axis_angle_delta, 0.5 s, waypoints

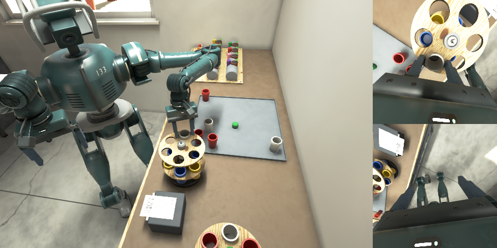R 398 -123 333, 0 0 -100, 0 -100 0, 110. L 377 263 183, 19 -5 -98, -27 -96 0, 53. Base. Camera 905 37 777, -66 30 -69, 46 88 -6

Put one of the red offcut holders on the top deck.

left position: -1.7 2.4 2.6; rotation: 0.11 0.50 0.86 5.6; gripper: 5.9
base: 0.0 0.0 0.0
